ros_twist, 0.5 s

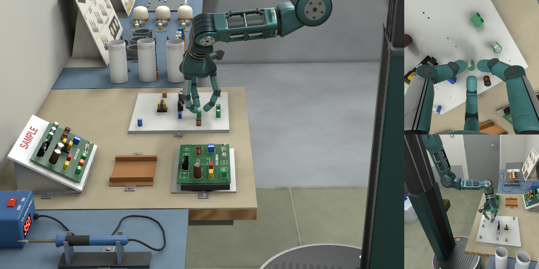R 408 9 35, -1 0 -100, -48 88 0, 21, tips 0 -19 152, 17 10 153, -16 9 152. Base. Camera 115 1656 749, 15 -89 -43, -99 -16 -2

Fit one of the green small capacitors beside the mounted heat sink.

twist: {linear: {x: 0.001, y: 0.000, z: -0.022}, angular: {x: 0.00, y: 0.00, z: 0.00}}
gripper: {position: 0.022}
thumb: {thumb_x: 0.000, thumb_y: 0.000, thumb_z: 0.000}
index: {index_x: 0.000, index_y: 0.000, index_z: 0.000}
middle: {middle_x: 0.000, middle_y: 0.000, middle_z: 0.000}
cmd_vel: {linear: {x: 0.000, y: 0.000}, angular: {z: 0.000}}
